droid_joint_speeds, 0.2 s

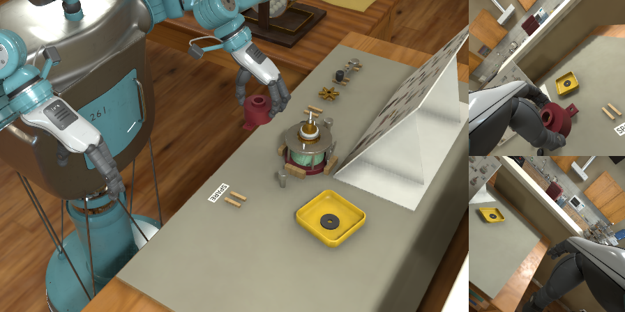R joints 141 69 -83 119 -85 98 -130, 433 -306 316, 0 0 -100, 100 0 0, 96, tips 15 -12 123, 21 106 124, 4 106 125. L joints 114 34 -79 119 71 -101 87, 491 110 197, 0 0 -100, -99 -10 0, 58, tips 15 -5 124, 24 -78 125, 7 -79 125. Torso joints 223. Base. Camera 993 -702 944, -42 60 -68, 83 55 -3

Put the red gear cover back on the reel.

[0.00, 0.00, 0.00, 0.00, 0.00, 0.00, 0.00, 0.00, 0.000, 0.000, 0.000, 0.000, 0.000, 0.000, 0.000, 0.000, 0.000, -0.06, 0.31, 0.01, -0.44, -0.11, 0.18, -0.58, 0.55, 0.000, 0.000, 0.000, 0.000, 0.000, 0.000, 0.000, 0.000, 0.000, 0.000, 0.000, 0.000, 0.00]
